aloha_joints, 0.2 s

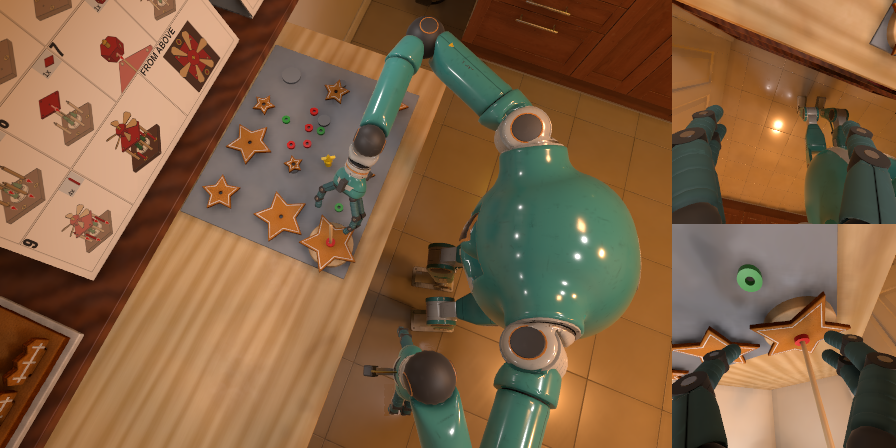R joints 100 73 -73 124 82 -49 -63, 489 -63 80, 27 52 -81, -79 60 12, 92, tips 0 -58 145, 12 51 146, -12 51 146. L joints 79 93 -12 130 -58 114 -22, 325 296 229, 1 1 -100, 0 -100 -1, 126, tips 0 75 145, 12 -74 147, -12 -74 147. Torso joints 397. Base. Camera 468 273 1058, 1 -31 -95, -100 -10 2
[1.377, 1.628, -0.201, 2.267, -1.004, 1.992, -0.384, 1.00, 0.000, 0.075, 0.145, 0.012, -0.074, 0.147, -0.012, -0.074, 0.147, 1.752, 1.270, -1.270, 2.156, 1.437, -0.857, -1.101, 0.73, 0.000, -0.058, 0.145, 0.012, 0.051, 0.146, -0.012, 0.051, 0.146, 0.397, 0.000, 0.000, 0.000]

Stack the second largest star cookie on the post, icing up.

[1.378, 1.627, -0.202, 2.266, -1.005, 1.993, -0.385, 1.00, 0.000, 0.075, 0.145, 0.012, -0.074, 0.147, -0.012, -0.074, 0.147, 1.730, 1.268, -1.251, 1.963, 1.622, -0.852, -1.450, 0.82, 0.000, -0.060, 0.145, 0.012, 0.060, 0.146, -0.012, 0.059, 0.146, 0.397, 0.000, 0.000, 0.000]
